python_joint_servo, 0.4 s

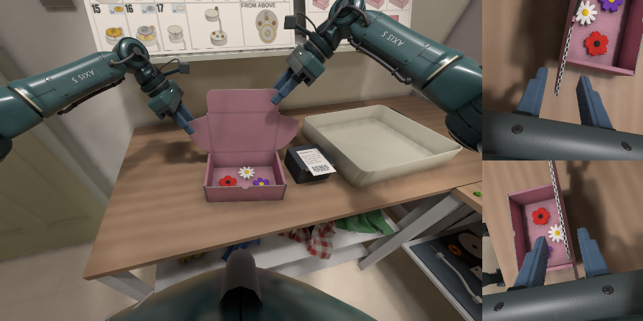R joints 96 28 -75 62 -63 86 -55, 580 -91 270, 0 61 -79, 100 3 2, 35. L joints 91 37 -81 72 -70 81 -54, 571 148 182, 3 -47 -88, -100 -3 -2, 35. Torso joints 295. Base. Head 0 43. Camera 112 0 469, 73 0 -68, 0 -100 0
right.servo_j([1.671, 0.494, -1.312, 1.074, -1.098, 1.494, -0.956])
right.gripper.move(0.035)
left.servo_j([1.593, 0.643, -1.422, 1.256, -1.228, 1.419, -0.935])
left.gripper.move(0.035)
torso.move(0.295)
base.move(0.000, 0.000, 0.000)
head.move(-0.002, 0.750)

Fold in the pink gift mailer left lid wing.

right.servo_j([1.650, 0.485, -1.317, 1.093, -1.108, 1.464, -0.946])
left.servo_j([1.592, 0.643, -1.422, 1.257, -1.229, 1.416, -0.934])
left.gripper.move(0.036)
